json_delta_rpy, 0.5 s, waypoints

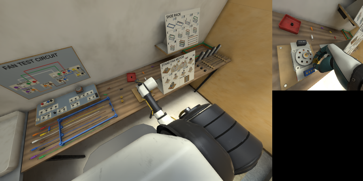R 421 -368 894, 0 1 -100, 70 -71 0, 16, tips 15 32 125, 24 63 126, 6 62 126, -10 41 66, -22 39 59. Base. Head -29 55. Camera 53 -37 1553, 50 -28 -82, -49 -87 0

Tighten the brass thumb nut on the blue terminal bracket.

{"arm": {"position": {"x": 1.9, "y": 0.8, "z": -0.5}, "rotation": {"roll": -0.3, "pitch": 0.3, "yaw": -65.6}, "grip": 0.00, "thumb": {"thumb_x": 5.3, "thumb_y": 28.2, "thumb_z": -11.7}, "index": {"index_x": -3.2, "index_y": -16.7, "index_z": -6.0}, "middle": {"middle_x": -1.0, "middle_y": -13.7, "middle_z": -6.9}, "ring": {"ring_x": -0.3, "ring_y": -0.1, "ring_z": -4.6}, "little": {"little_x": 1.1, "little_y": 0.0, "little_z": -3.4}}}
